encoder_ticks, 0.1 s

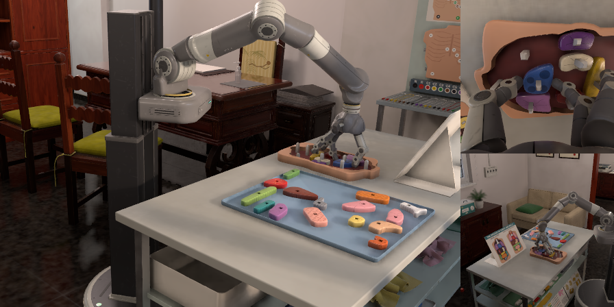R joints 22 59 44 86 -65 64 -127, 678 76 860, 0 0 -100, -83 55 0, 57, tips 0 -41 176, 30 118 162, 0 40 178, -30 119 161. Torso joints 784. Base. Camera 596 -1759 1450, -17 93 -31, 98 19 4
2296,2724,2552,3026,1314,2776,601,57,0,-41,176,30,118,162,0,40,178,-30,119,161,784,0,0,2048

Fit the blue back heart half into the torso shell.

2299,2712,2556,3028,1320,2786,593,63,0,-44,176,30,118,162,0,42,178,-30,119,162,784,0,0,2048
